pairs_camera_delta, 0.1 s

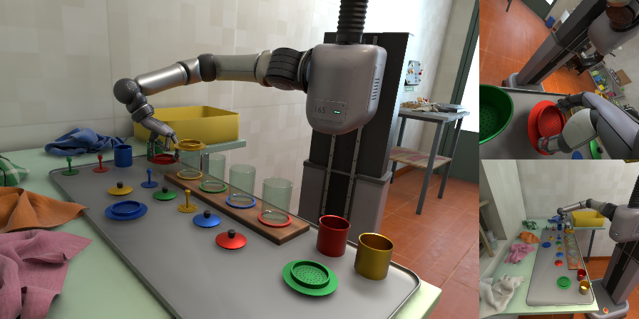R -217 -12 925, -5 95 30, 99 9 -11, 53, tips 12 6 105, 20 72 106, 5 72 105, -8 34 52. Base. Camera 327, 6 -95 -30

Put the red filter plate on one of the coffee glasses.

position x=+15 y=-52 z=-28 grip=-15 thumb thumb_x=+1 thumb_y=+15 thumb_z=-1 index index_x=-1 index_y=-9 index_z=+0 middle middle_x=+0 middle_y=-8 middle_z=-1 ring ring_x=+0 ring_y=+0 ring_z=-1 | base forward=+0 left=+0 turn_left=+0.0
